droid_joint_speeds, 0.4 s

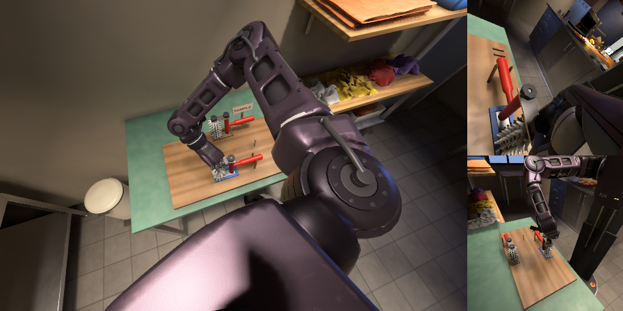R joints 91 31 -131 100 112 -76 -140, 349 -166 158, 0 0 -100, -95 -31 0, 21, tips 14 16 90, 14 62 92, 6 37 62, -8 34 55, -18 32 50. Torso joints 809. Base. Head -39 62. Camera 102 -44 711, 37 -30 -88, -64 -77 0

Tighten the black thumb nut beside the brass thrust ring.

[0.12, -0.32, -0.30, 0.25, -0.46, 0.05, -0.52, 0.74, 0.000, 0.000, 0.000, 0.000, 0.000, 0.000, 0.000, 0.000, 0.000, 0.000, 0.000, 0.000, 0.000, 0.000, 0.000, -0.003, 0.000, 0.000, 0.000, 0.00, 0.00]
